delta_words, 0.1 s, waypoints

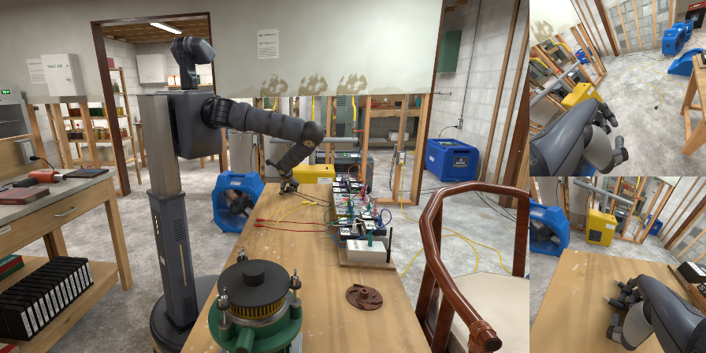R 88 536 1419, -22 96 17, 61 0 79, 11, tips 18 28 106, 18 65 108, 7 43 74, -10 40 66, -21 39 60. L -173 260 1851, 14 96 -23, -85 0 -53, 8, tips 18 -30 106, 18 -63 108, 6 -44 75, -10 -40 66, -21 -39 60. Base. Camera 532, -1 30 96, 100 3 0

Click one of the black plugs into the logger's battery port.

R down 2 open 1t500500501i500500500m500500500r500500500l501500499 L right 1 away 1 open 1t500500500i500499500m500500501l500500500
